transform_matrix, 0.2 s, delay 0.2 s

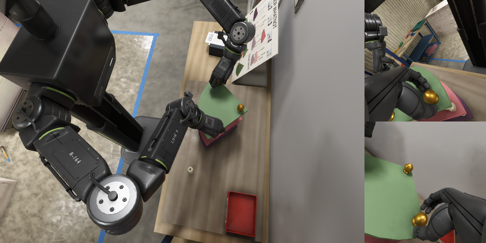R 507 -92 265, 0 0 -100, 100 1 0, 33, tips 13 17 104, 20 62 105, 5 63 105, -9 34 56, -18 33 50. L 507 118 266, 0 0 -100, 48 88 0, 33, tips 13 -17 104, 20 -62 105, 5 -63 105, -8 -34 56, -18 -33 50. Base. Camera 491 -308 941, -14 32 -94, 98 17 -8
right matrix: -0.006 1.000 0.004 0.507 1.000 0.006 0.000 -0.092 0.000 0.004 -1.000 0.265; gripper: 0.033; thumb: 0.013 0.017 0.104; index: 0.020 0.062 0.105; middle: 0.005 0.063 0.105; ring: -0.009 0.034 0.056; little: -0.018 0.033 0.050
left matrix: -0.875 0.483 0.001 0.507 0.483 0.875 0.000 0.118 -0.001 0.000 -1.000 0.266; gripper: 0.033; thumb: 0.013 -0.017 0.104; index: 0.020 -0.062 0.105; middle: 0.005 -0.063 0.105; ring: -0.008 -0.034 0.056; little: -0.018 -0.033 0.050
base: 0.000 0.000 0.000

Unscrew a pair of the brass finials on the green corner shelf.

right matrix: -0.007 1.000 0.005 0.506 1.000 0.007 0.000 -0.092 0.000 0.005 -1.000 0.262; gripper: 0.023; thumb: 0.013 0.021 0.104; index: 0.020 0.057 0.105; middle: 0.005 0.058 0.104; ring: -0.009 0.034 0.055; little: -0.017 0.033 0.050
left matrix: -0.875 0.483 0.000 0.506 0.483 0.875 -0.001 0.118 0.000 0.000 -1.000 0.263; gripper: 0.024; thumb: 0.013 -0.021 0.104; index: 0.020 -0.056 0.105; middle: 0.005 -0.059 0.105; ring: -0.008 -0.033 0.056
